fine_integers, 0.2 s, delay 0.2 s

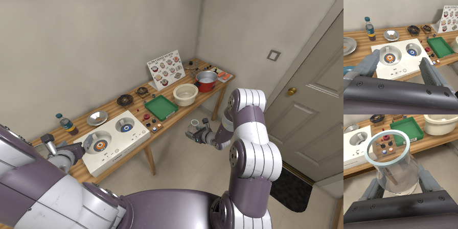R 498 -128 242, 67 46 -58, 57 -82 0, 72. L 329 408 411, 83 26 -50, 30 -96 0, 94. Base. Head 0 49. Camera 18 -2 939, 66 0 -75, 0 -100 0
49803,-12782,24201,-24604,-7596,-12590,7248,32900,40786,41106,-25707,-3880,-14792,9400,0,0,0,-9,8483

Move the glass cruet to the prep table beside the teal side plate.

49946,-12540,24205,-24619,-7616,-12574,5900,33064,41054,40965,-25727,-3910,-14767,9400,656,5668,1140,-20,8481
